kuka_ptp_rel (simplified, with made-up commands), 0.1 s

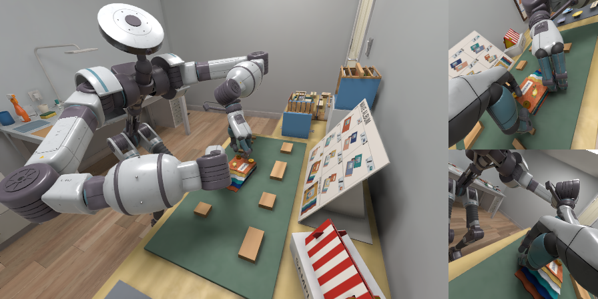R joints 109 48 -76 96 139 -81 -82, 635 -97 36, -24 34 -91, -51 75 42, 6, tips 20 44 154, 29 71 155, 6 70 155. L joints 131 44 -96 125 58 -66 64, 670 15 58, 2 -1 -100, -90 43 -2, 21, tips 25 -30 134, 25 -86 135, 9 -55 88. Torso joints 272. Camera 1048 -542 506, -54 65 -53, 80 60 -7

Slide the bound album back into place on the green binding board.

R: GRIP(4.3)
L: GRIP(17.9)
L: SET_thumb({thumb_x -0.5, thumb_y -2.9, thumb_z -0.5})
L: SET_index({index_x -0.3, index_y 3.1, index_z -0.5})
L: SET_middle({middle_x 0.0, middle_y 0.2, middle_z 1.1})
